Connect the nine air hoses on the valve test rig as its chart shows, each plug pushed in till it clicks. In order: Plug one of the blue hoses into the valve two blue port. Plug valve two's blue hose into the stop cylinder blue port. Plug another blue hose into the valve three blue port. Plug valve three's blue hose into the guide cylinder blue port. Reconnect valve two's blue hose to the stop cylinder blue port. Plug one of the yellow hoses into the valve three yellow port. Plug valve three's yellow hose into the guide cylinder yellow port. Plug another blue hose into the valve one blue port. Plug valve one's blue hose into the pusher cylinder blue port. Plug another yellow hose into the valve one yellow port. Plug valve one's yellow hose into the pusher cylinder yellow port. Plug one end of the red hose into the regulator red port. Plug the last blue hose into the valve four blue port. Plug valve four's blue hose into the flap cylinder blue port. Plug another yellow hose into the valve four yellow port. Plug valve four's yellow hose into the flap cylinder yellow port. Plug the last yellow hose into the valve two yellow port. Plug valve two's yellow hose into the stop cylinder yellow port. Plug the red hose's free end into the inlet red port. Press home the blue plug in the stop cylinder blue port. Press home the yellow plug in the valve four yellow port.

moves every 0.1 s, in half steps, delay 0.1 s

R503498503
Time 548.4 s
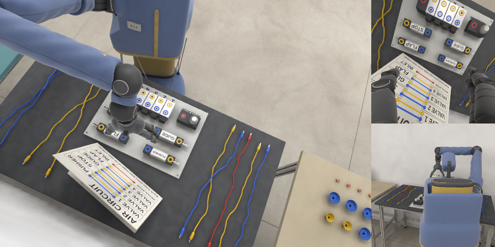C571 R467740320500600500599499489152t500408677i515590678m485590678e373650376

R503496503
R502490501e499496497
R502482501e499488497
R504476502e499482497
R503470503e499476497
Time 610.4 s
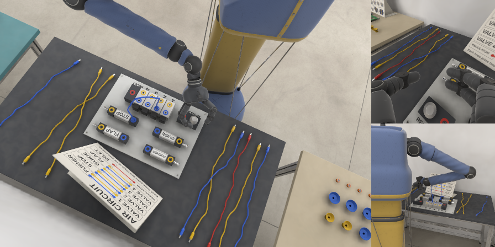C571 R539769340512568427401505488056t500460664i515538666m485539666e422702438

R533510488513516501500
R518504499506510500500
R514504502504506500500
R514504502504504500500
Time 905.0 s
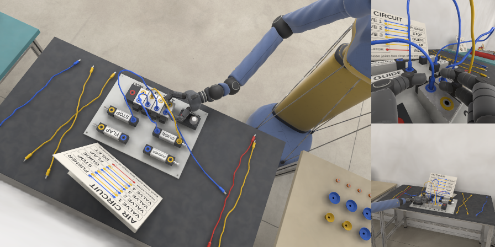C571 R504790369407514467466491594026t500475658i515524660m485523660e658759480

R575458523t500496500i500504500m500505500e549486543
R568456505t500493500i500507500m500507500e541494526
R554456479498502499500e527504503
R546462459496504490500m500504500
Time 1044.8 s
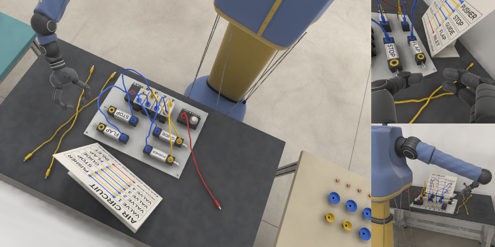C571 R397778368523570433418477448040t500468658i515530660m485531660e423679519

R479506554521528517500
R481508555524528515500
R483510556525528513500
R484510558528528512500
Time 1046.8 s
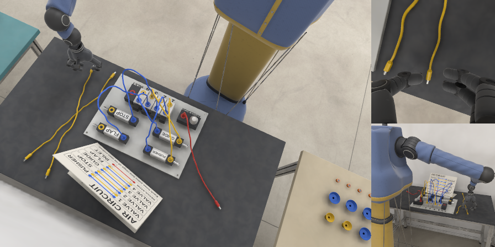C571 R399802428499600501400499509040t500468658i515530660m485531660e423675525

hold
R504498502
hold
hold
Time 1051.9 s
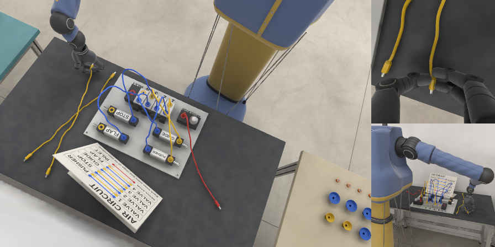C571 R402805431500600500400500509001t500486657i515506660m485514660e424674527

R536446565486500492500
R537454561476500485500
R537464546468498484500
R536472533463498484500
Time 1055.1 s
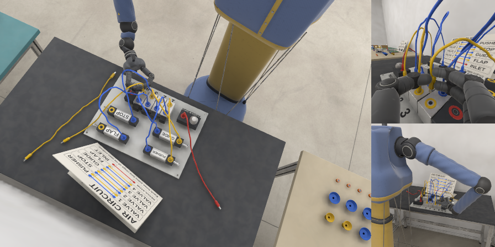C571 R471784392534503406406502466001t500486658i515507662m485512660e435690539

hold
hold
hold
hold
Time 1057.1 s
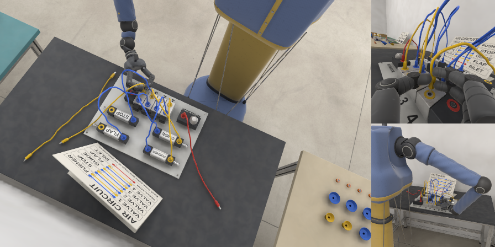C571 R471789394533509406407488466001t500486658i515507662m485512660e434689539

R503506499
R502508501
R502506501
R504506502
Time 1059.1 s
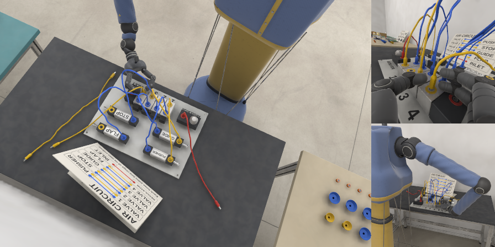C571 R472792393533509406406491466023t500476659i515522660m485522660e435691538

R502500494504500484500
R502500494504502486500
hold
hold
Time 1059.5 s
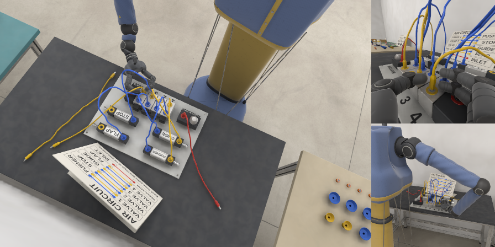C571 R472793392533508406406500467023t500477659i515522660m485522660e435693537

hold
Rt500505500i500495500m500495500
hold
Ri500495500m500495500
Rt500503500i500495500m500495500
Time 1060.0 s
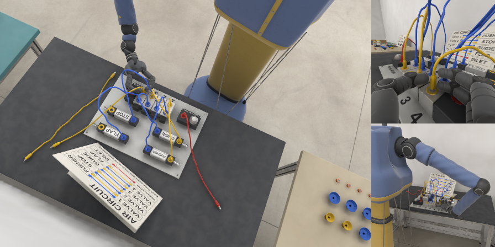C571 R472793392533508406406500467014t500481659i515517660m485518660e435693537

Rt500503500i500495500m500495500
Rt500503500i500495500m500501500
Rt500504500i500495500m500501499
Rt500500499i500499499m500498499
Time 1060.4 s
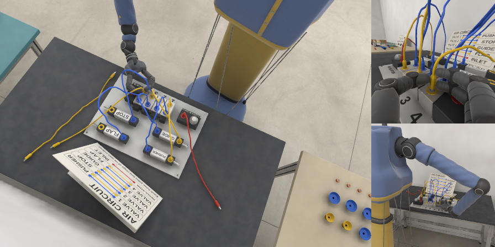C571 R472793392533508406406500467009t500483659i515513661m485517660e435693537

Rt500506496i500495497m500492497
Rt500513491i500489493m500486494
Rt500517489i500486492m500484492
hold
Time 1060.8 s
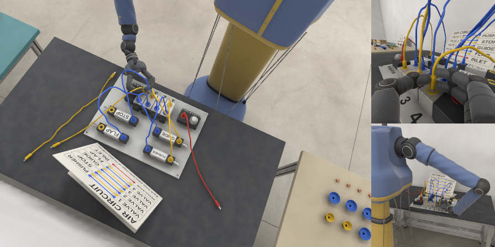C571 R472793392533508406406500467006t500485657i515512659m485515660e435693537

Ri500487493
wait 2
Rm500485492
R504500502
R504504502
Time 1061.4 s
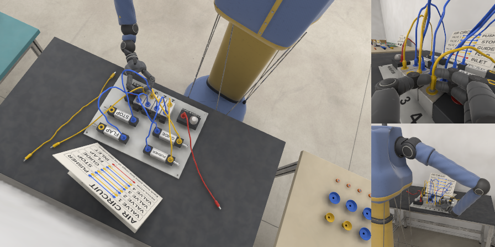C571 R472793392533508406406500467005t500485657i515511659m485515660e435693537

R504512502
R504516502
R504520502
R503518503
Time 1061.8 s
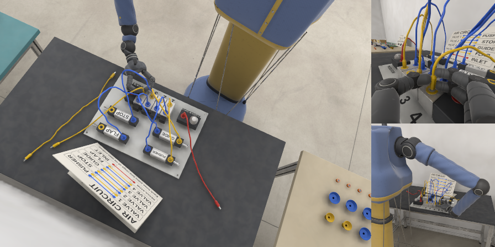C571 R472794392533508406406499467005t500485657i515512659m485515659e436694537

R503518503
hold
R503514503
R503508503
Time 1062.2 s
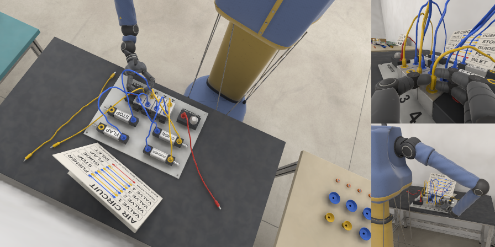C571 R472794392533509406406498467005t500485657i515511659m485514659e436694537

R503502503
R503498503
R503494503
hold
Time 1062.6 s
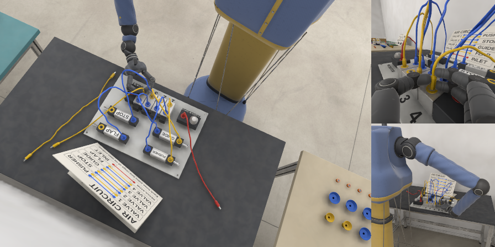C571 R472794392533509406406499467005t500485657i515511659m485515660e435693537

hold
R504500502
R502506501
R501512503
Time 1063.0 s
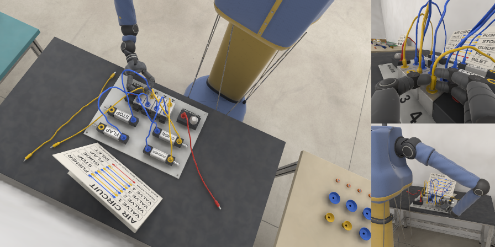C571 R472794392533508406406499467005t500485657i515511659m485515660e436694537

R503518503
R503520503
R501522503
R501522503
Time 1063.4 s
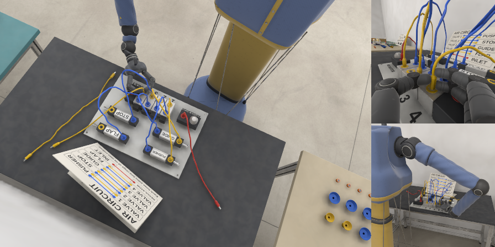C571 R472795392533509406406498467005t500485657i515511659m485514659e436694537

hold
R503516503
R503508503
R501502503
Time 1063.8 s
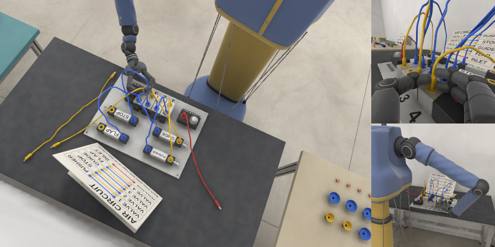C571 R472795392533509406406497467005t500485657i515511659m485514659e436694537

R501496503
R503496503e497496497
R503496503e498500495
hold
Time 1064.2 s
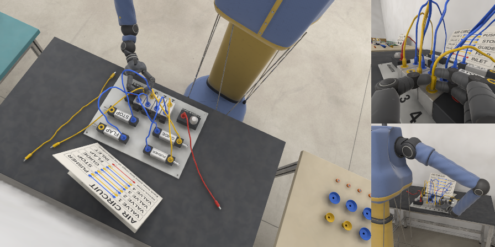C571 R472794392533509406406499467005t500485657i515511659m485515660e435693536

hold
R502502501
R502506501
hold
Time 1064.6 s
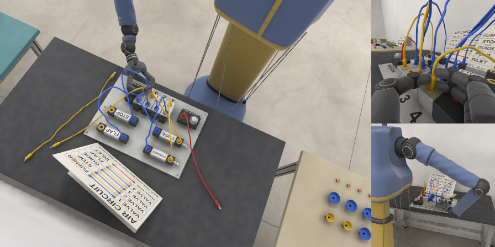C571 R472794392533508406406499466005t500485657i515511659m485515660e435694536

R503504503t500515491m500485493
Rt500510494i500493496m500490495
Rt500499499i500503499m500500498
Rt500492501i500510501m500507500
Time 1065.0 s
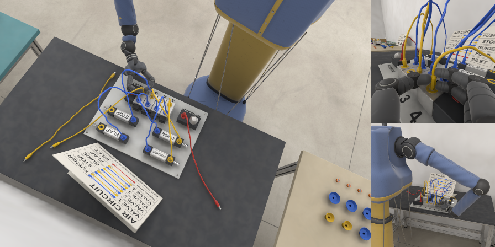C571 R472794392533509406406498466006t500485657i515512659m485515660e435693536

Rt500490501i500511501m500508500
Rt500491502i500509501m500508501
Rt500496501i500504501m500508502
Rt500500501i500501500
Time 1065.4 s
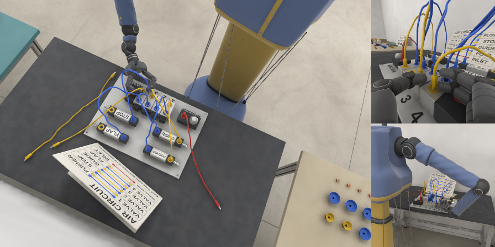C571 R473794392533509406406499466024t500475659i515523660m485520659e435694536

R497502503501500498500t500500499i500501500m500509502
R493496510t500500499m500509502
R489490521t500499500m500509502
R484482537
R482472553m500501500
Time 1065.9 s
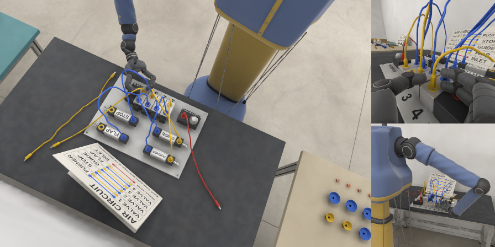C571 R471793395533509406406500466028t500475658i515524660m485528661e435690539

R480462568m500496499
R478458573t500495500i500505500m500500499
R478456562495498502500t500489502i500513504m500509503
R479456545491496507500t500488505i500514506m500512506
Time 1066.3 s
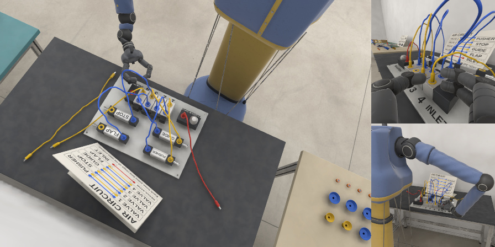C571 R466786409533509406406500467032t500472659i515526660m485527660e434678547

R456462547492492518500t500491504
R429468559496488529500
R413474563500486535500
R409480561504488536500
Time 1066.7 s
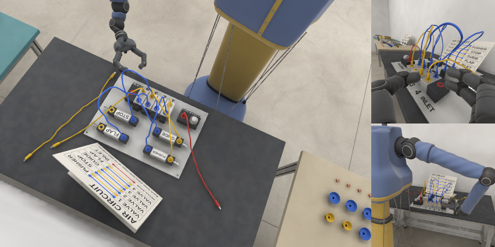C571 R455779420538511408409484461054t500461663i515538666m485538666e433664552

R409484557509490536500
R407486556512492538500t500499501
R411488551515494537500
R412490550518494536500
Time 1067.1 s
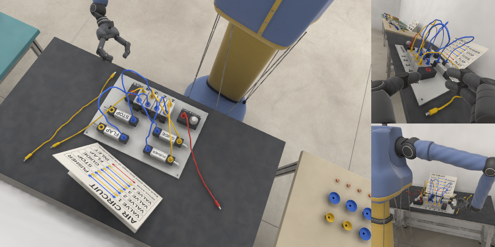C571 R435777432539527412419464453055t500460664i515538666m485538666e433648556

R415490547520494535500
R416490545520494535500
R416490545522496535500
R414490544525494534500
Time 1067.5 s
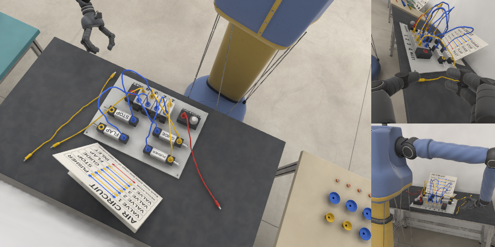C571 R416776442533547418432452445056t500460664i515538666m485538666e434635559

R412490543525494532500
R411490541526494531500
R409490542526494531500
R408488539527492529500e501494503
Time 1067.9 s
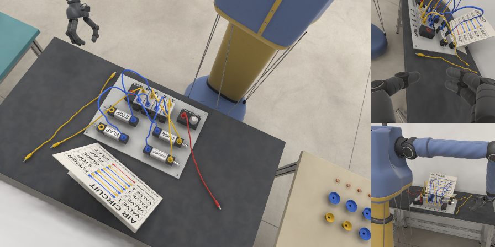C571 R397775452523567429445449434056t500460664i515538666m485538666e436628561

R414488533527492524500e498508499
R426488525523494518500
R446492521514496513500
R461492514
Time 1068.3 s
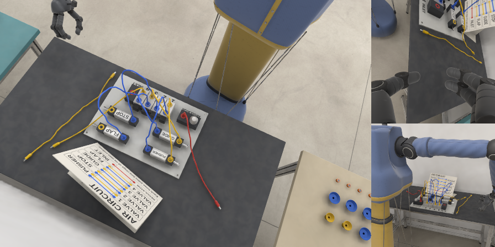C571 R379774459515580442456453423056t500460664i515538666m485538666e435628561

R482494506
hold
R503496499
hold
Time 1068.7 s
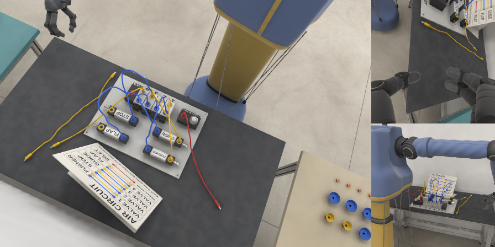C571 R375773460514581443458453423056t500460664i515538666m485538666e435629560

B500500501
B500499508
B500499520
R503498499502500501500 B500499535
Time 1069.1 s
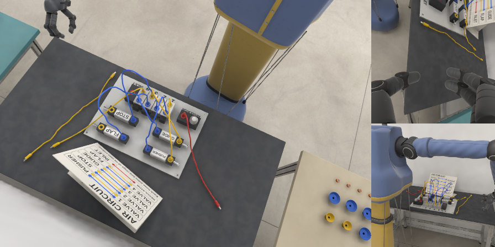C571 R375773454515581444460453422056t500460664i515538666m485538666e432629556

B499499548
B499498559
B499498568
B499497573
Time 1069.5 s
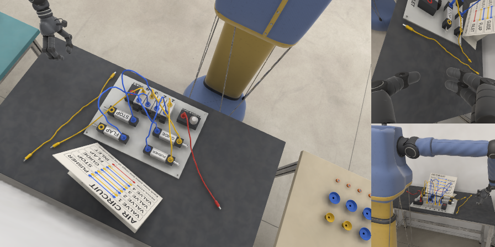C571 R379773417524582447473453416056t500460664i515538666m485538666e419629527

B499497576
B500498576
B500498572
B500498562
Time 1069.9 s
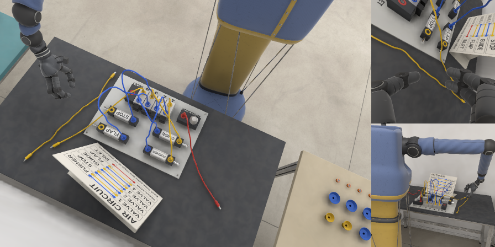C571 R393774370534582454492454412056t500460664i515538666m485538666e409629486

B499498553
B499499541
B500499526
B500500511
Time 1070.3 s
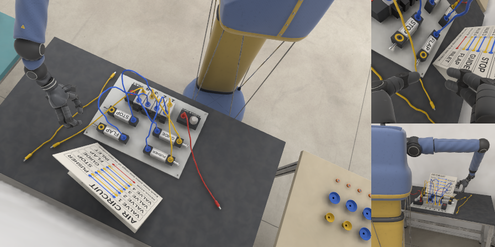C571 R405773345540582458502454411056t500460664i515538666m485538666e407629462

hold
hold
hold
hold
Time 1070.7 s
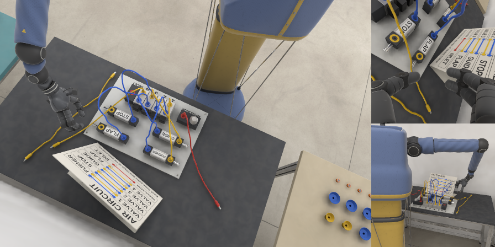C571 R406773345540582458503454412056t500460664i515538666m485538666e407629461

R480510496501500498500 B500500500
R456524492503498499500
R432534480507492505500
R419536470510488513500
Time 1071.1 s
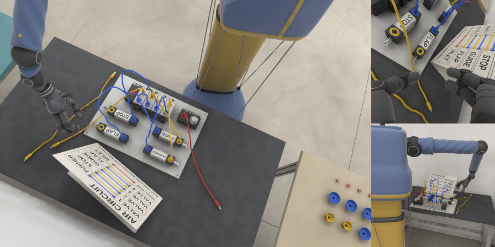C571 R397778342540583461505455411056t500460664i515538666m485538666e406637456

R425534466515486521500
R438528472521486528500
R452522475522486531500
R460520477524486532500
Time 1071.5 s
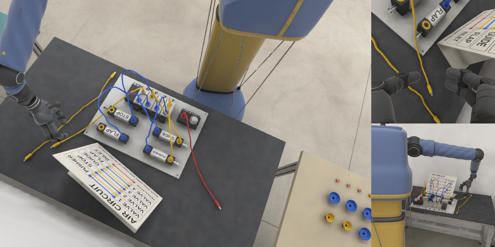C571 R382785336530592475520468407056t500460664i515538666m485538666e407653444

R464522478524486532500
R464524478522484531500
R464528478520482530500
R468530478518480529500
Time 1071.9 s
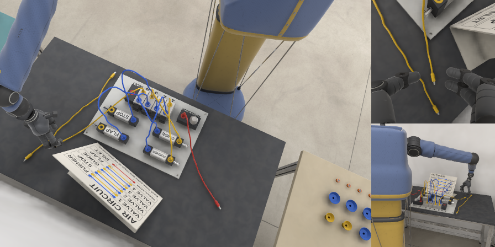C571 R374792332513599491535487407056t500460664i515538666m485538666e410663430

R475534481515484526500
R482536486511488520500
R497536492
R506532496501496507500
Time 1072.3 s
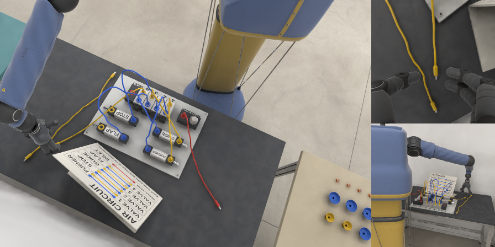C571 R369800328501600499544499410056t500460664i515538666m485538666e414670419

R506518500
hold
hold
R503496503
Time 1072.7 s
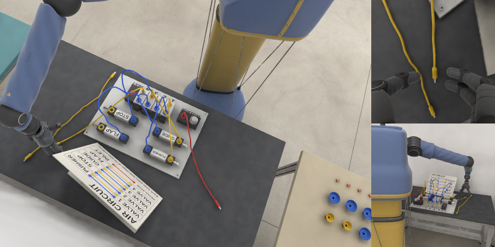C571 R370803328499600499545500411056t500460664i515538666m485538666e414671419

hold
hold
R509500495500494500500
R515504489500488500500
R521508487500484500500
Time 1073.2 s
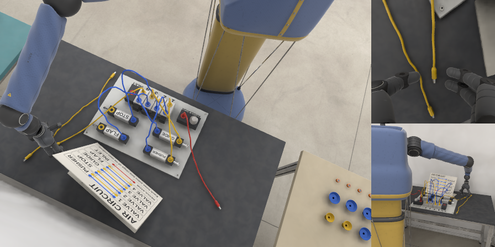C571 R371804327499600499548500412056t500460664i515538666m485538666e415672418

R518508488500486500500
R512512492500492500500
R505516498
R503518503
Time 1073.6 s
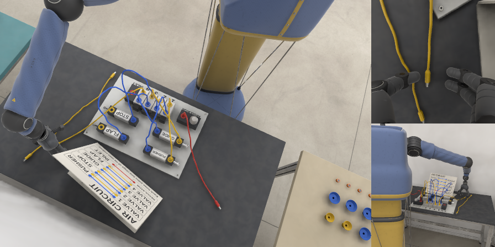C571 R373807325500600500554500416056t500460664i515538666m485538666e416674415

R503514503
R504506502
hold
R499496508
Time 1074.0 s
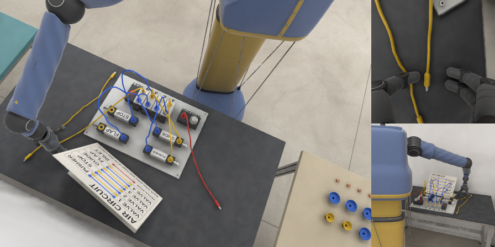C571 R373809325500600500554500416056t500460664i515538666m485538666e417676415

R493496517
R489496521
R492496518
R497496512
